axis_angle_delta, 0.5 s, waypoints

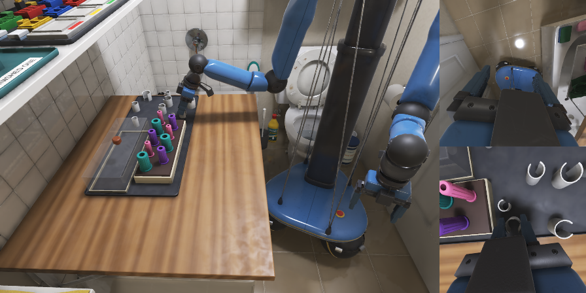R 302 -627 60, 20 -37 -91, -88 -47 0, 33. L 510 150 55, 0 0 -100, 0 -100 0, 94. Camera 1078 -10 683, -66 -37 -66, -46 89 -4

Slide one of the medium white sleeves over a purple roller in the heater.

right position: 6.3 1.9 9.1; rotation: 0.68 0.22 0.70 0.1; gripper: 3.0
left position: 0.0 0.0 0.0; rotation: -0.02 0.00 1.00 0.9
